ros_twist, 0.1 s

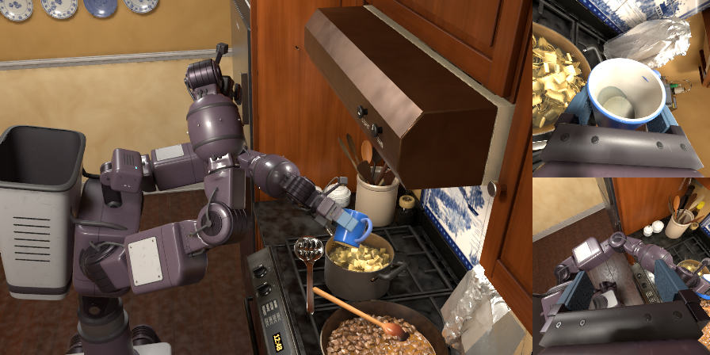R 450 -25 1581, 25 76 -61, 95 -30 1, 94. L 790 -163 1214, 71 -56 -43, -17 -73 66, 77. Camera 350 -1418 2139, 14 85 -50, 99 -16 -1

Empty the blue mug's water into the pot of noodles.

right_twist: {linear: {x: 0.000, y: 0.000, z: 0.000}, angular: {x: 0.00, y: 0.00, z: 0.00}}
right_gripper: {position: 0.094}
left_twist: {linear: {x: 0.012, y: -0.055, z: -0.028}, angular: {x: -0.19, y: 0.19, z: 0.13}}
left_gripper: {position: 0.067}
